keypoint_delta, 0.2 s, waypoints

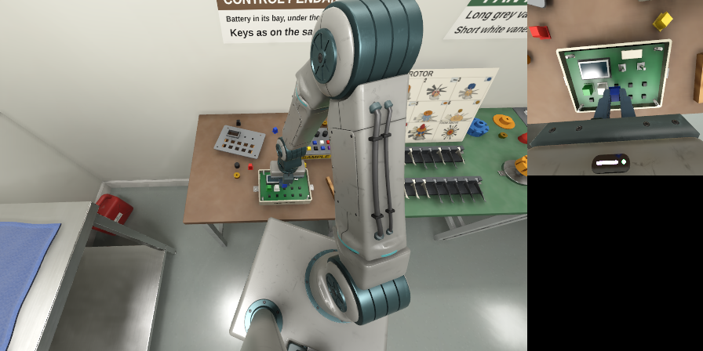R 78 709 351, 0 100 0, 100 0 4, 15. Base. Camera 785, 0 88 47, 100 0 0

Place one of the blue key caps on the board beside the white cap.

R502514500504500500496500500 B500500500
